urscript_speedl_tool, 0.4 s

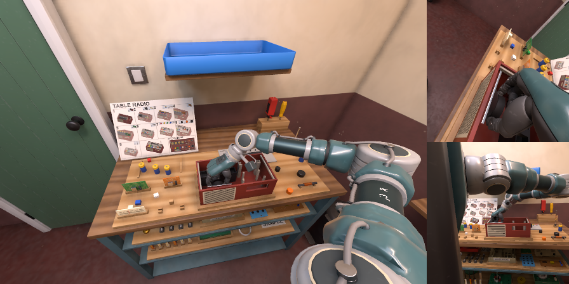R 16 528 364, 2 99 -10, -99 0 -12, 24, tips 13 20 124, 14 72 125, 6 45 63, -10 43 56, -22 42 51. Base. Head -31 40. Camera 629, 0 64 77, 100 0 0

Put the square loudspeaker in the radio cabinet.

speedl(in_tool([-0.005, 0.000, 0.041, 0.00, 0.00, 0.00]), a=5)
rq_move(233)
set_thumb([0.000, 0.000, 0.000])
set_index([0.000, 0.000, 0.000])
set_middle([0.000, 0.000, 0.000])
set_ring([0.000, 0.000, 0.000])
set_little([0.000, 0.000, 0.000])
set_base([0.000, 0.000, 0.000])
set_head([0.00, 0.00])
